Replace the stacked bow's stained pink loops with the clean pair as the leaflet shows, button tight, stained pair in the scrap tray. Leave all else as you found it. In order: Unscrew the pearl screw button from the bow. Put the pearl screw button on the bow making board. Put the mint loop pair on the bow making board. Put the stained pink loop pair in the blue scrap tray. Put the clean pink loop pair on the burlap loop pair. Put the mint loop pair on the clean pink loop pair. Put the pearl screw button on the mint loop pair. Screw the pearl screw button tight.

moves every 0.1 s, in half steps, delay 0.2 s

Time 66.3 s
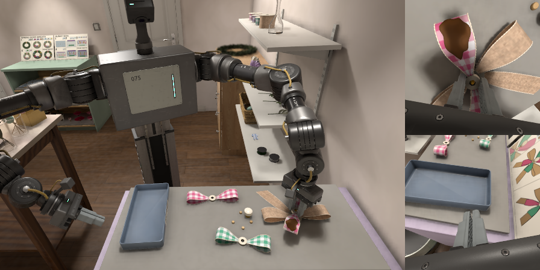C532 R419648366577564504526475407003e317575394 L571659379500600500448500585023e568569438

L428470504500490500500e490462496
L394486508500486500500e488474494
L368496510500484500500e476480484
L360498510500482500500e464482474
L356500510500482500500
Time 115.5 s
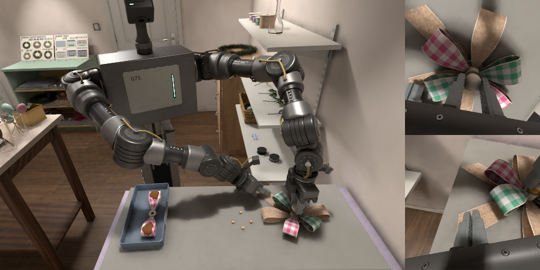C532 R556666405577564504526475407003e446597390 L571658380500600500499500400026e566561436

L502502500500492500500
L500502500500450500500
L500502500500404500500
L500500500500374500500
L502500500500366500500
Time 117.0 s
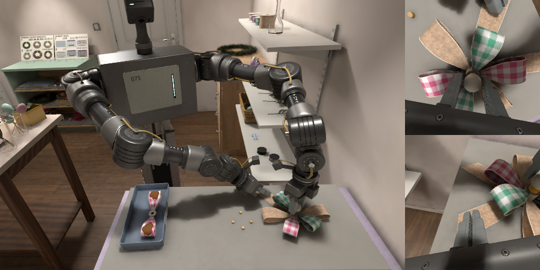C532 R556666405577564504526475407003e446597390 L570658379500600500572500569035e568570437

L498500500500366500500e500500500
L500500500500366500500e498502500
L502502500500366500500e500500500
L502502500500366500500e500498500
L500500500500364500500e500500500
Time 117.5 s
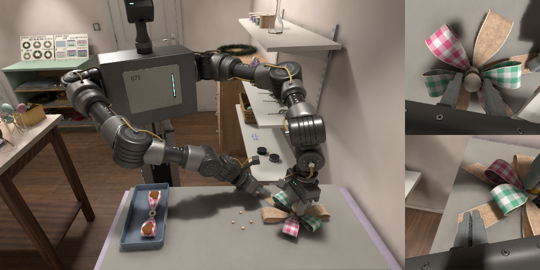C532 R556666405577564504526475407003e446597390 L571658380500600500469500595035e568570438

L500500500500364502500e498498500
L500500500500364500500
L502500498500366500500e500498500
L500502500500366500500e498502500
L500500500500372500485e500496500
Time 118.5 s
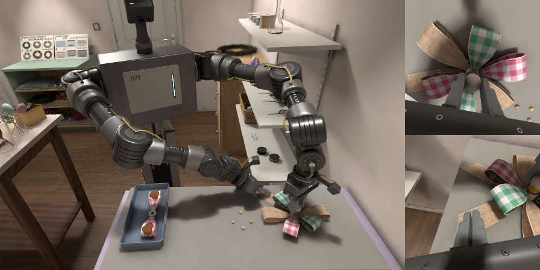C532 R556666405577564504526475407003e446597390 L571658380500600500416500445026e568570438

L500502500500500500500
L500502500500500500490
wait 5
L500502500500550500500
L500502500500600500500
L500502500500632500500e492474496
L500502500500632500500
L500502500500634500500
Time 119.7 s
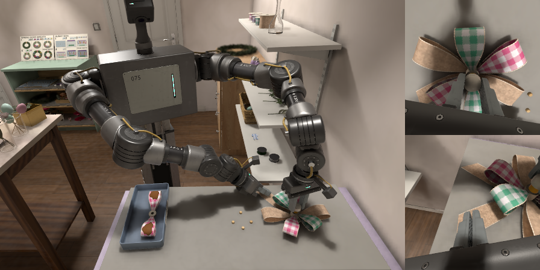C532 R556666405577564504526475407003e446597390 L571658380500600500400500494026e568567437

L500502500500636500500e496490498
L500502500500634500500e498502498
L500502500500634500500
L500502500500636500500e498502498
L500502500500636500500e498502498
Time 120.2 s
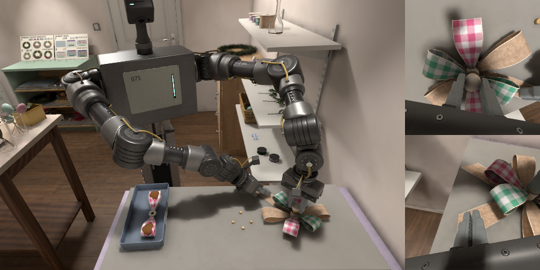C532 R556666405577564504526475407003e446597390 L571658380500600500450500587026e567564437

L500502500502634500500e502512500
L500502500502636502500
L500502500502634502500e498502498
L500502500500636502500e500500500
L500502500500634500500e500500500
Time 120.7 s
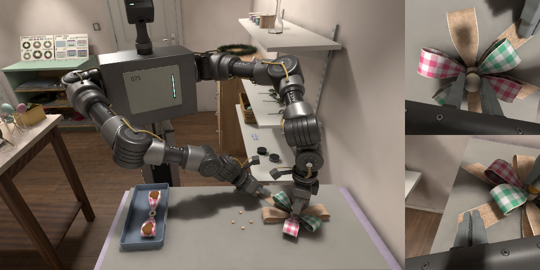C532 R556666405577564504526475407003e446597390 L571658380500600500547500588026e567565437

L500502500500630500500e500500500
L500502500500600500500
L500502500500568502500e500502500
L500502500500548502500
L500502500500542502500e504506502
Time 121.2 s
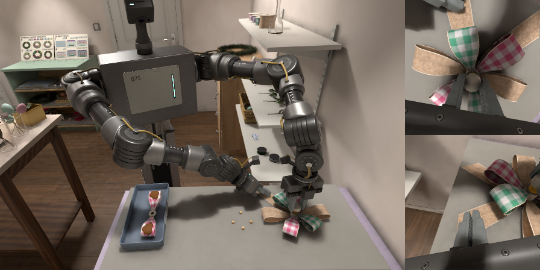C532 R556666405577564504526475407003e446597390 L571658380500600500600500505026e567564437

L500502500500540502500
L500502500500542502500
L500502500500542502500
L500502500500542502500e498506498
L500502500500542502500
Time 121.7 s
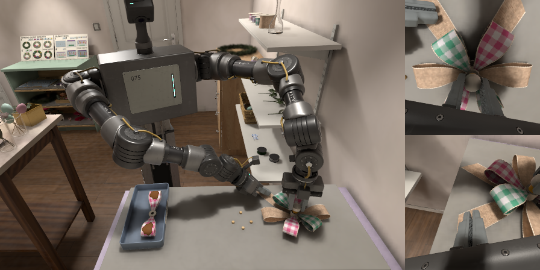C532 R556666405577564504526475407003e446597390 L571658380501600500596499470026e567564437

L500502500500540502500
L500502500502532502500
L500502500502522502500
L500502500502516502500e498504498
L500502500502516502500
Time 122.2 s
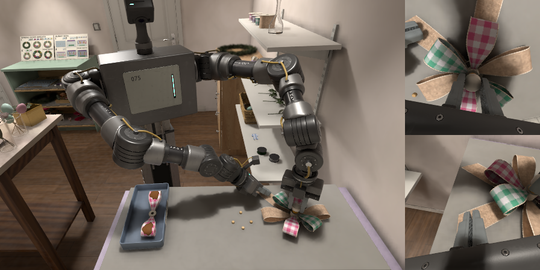C532 R556666405577564504526475407003e446597390 L571658380501600500584499445026e567564437

L500502500502516502500
L500502500500516502500e502508500
R500500500500500500500 L500500500500498500500e500500500
hold
hold
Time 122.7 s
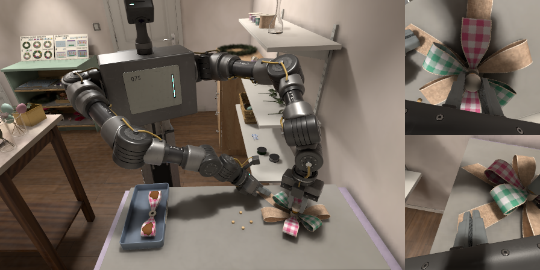C532 R556666405577564504526475407003e446597390 L571658380501600499578499437026e567564437

hold
hold
L500502498500498500514
hold
hold
L500500500
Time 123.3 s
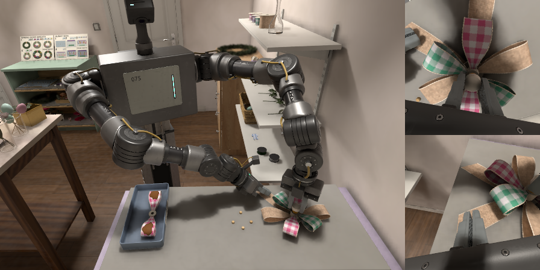C532 R556666405577564504526475407003e445597389 L571658379501600500580499440032e567564437

R500500500 L500498502500500500505
R500486500 L500488502
R496470498500500500527 L500476500500500500517
R474448498 L498454502
R444436496500500500540 L496436510500500500529
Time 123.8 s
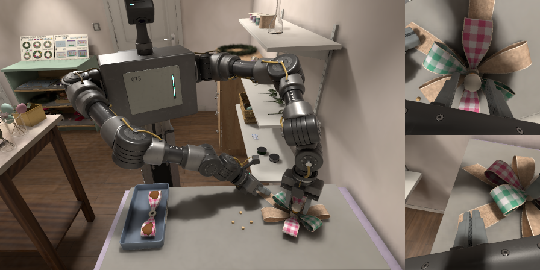C532 R556663405577564504526475407003e445595389 L571656379501600500580499440059e567563437

R412432496500500500540 L488424522
R396438494500500500540 L482424534500500500528
R400450494500500500540 L480438538
R418460496500500500540 L484452534500500502508
R444472498500500500540 L488470524
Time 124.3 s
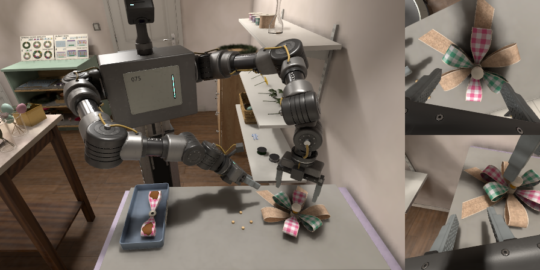C532 R536649404577563504526475407065e429584376 L568640385501600499580499440104e571551444

R464482498502498500531 L494480514
L496492506502500500500
hold
hold
hold
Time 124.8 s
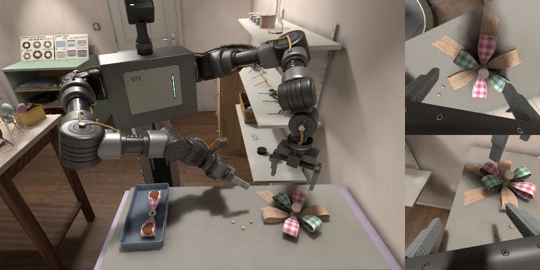C532 R528645404577563505526475407110e421581372 L566635388500600500580499440110e572548447

L500500502
hold
R498500500
hold
hold
hold
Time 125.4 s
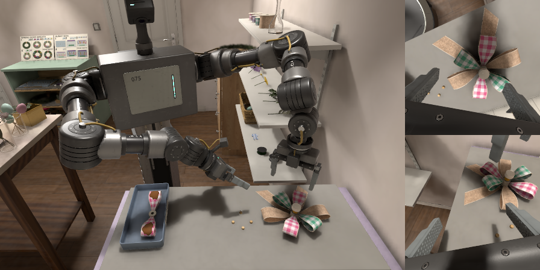C532 R528645404577563505526475407110e421581372 L566636388500600500580500440110e572548447

hold
hold
hold
hold
hold
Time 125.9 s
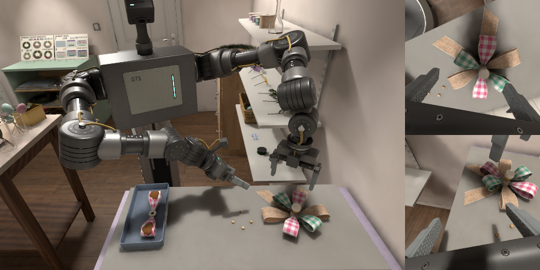C532 R528645404577563505526475407110e421581372 L566635388500600500580500440110e572548447

hold
hold
hold
hold
hold
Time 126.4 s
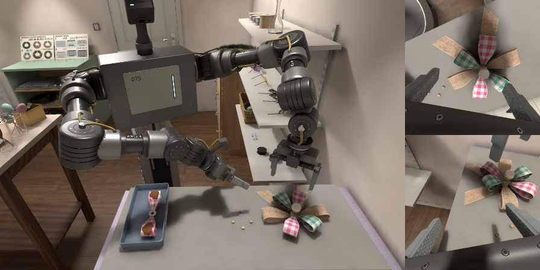C532 R528645404577563505526475407110e421581372 L566635388500600500580500440110e572548447

done
